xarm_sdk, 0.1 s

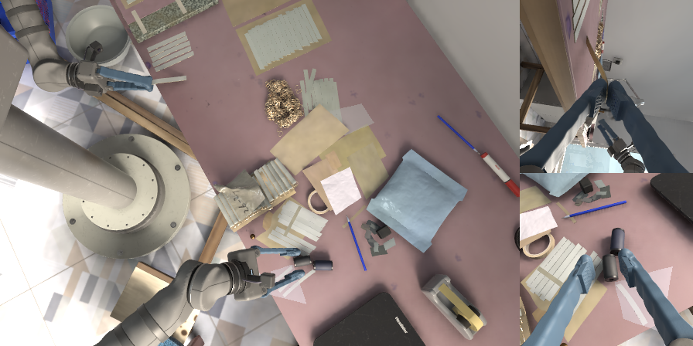R 692 -128 813, 72 31 -62, 39 -92 0, 31. L 241 233 782, 99 10 -3, 3 0 100, 1. Camera 615 -126 1750, -4 19 -98, 98 21 0
right.set_servo_cartesian([692.2, -127.7, 813.3, -180.0, -51.8, 22.9])
right.set_gripper_position(213)
left.set_servo_cartesian([240.5, 233.1, 781.5, 91.7, -0.1, 96.0])
left.set_gripper_position(7)

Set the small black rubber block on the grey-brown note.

right.set_servo_cartesian([692.2, -127.8, 813.3, -179.9, -51.8, 22.9])
left.set_servo_cartesian([266.4, 227.5, 806.5, 96.2, -0.1, 96.0])
left.set_gripper_position(1)
